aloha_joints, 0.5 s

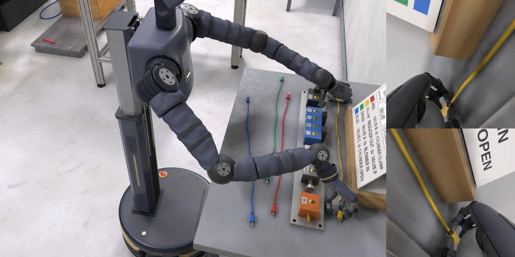R joints 49 29 -43 68 5 -73 20, 691 -372 0, -4 -54 -84, 100 -8 0, 2, tips 18 34 106, 18 59 107, 6 43 64, -10 41 58, -21 41 52. L joints 67 20 -76 55 22 -66 33, 739 243 0, 5 52 -85, -100 8 -1, 2, tips 18 -34 106, 18 -59 107, 6 -43 65, -10 -41 57, -21 -40 52. Torso joints 702. Base. Camera 371 -1160 1057, -15 72 -68, 98 19 -1
[1.163, 0.341, -1.322, 0.958, 0.382, -1.152, 0.568, 0.02, 0.018, -0.034, 0.106, 0.018, -0.059, 0.107, 0.006, -0.043, 0.065, -0.010, -0.041, 0.057, -0.021, -0.040, 0.052, 0.848, 0.505, -0.754, 1.182, 0.094, -1.275, 0.348, 0.02, 0.018, 0.034, 0.106, 0.018, 0.059, 0.107, 0.006, 0.043, 0.064, -0.010, 0.041, 0.058, -0.021, 0.041, 0.052, 0.702, 0.000, 0.000, 0.000]

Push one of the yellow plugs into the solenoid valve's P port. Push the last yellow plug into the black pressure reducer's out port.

[1.239, 0.441, -1.323, 1.193, 0.437, -1.336, 0.551, 0.00, 0.019, -0.041, 0.103, 0.020, -0.051, 0.103, 0.006, -0.045, 0.063, -0.011, -0.043, 0.056, -0.021, -0.041, 0.051, 0.878, 0.586, -0.739, 1.391, 0.151, -1.457, 0.309, 0.00, 0.019, 0.041, 0.102, 0.019, 0.052, 0.104, 0.006, 0.044, 0.062, -0.010, 0.042, 0.055, -0.022, 0.042, 0.050, 0.703, 0.000, 0.000, 0.000]
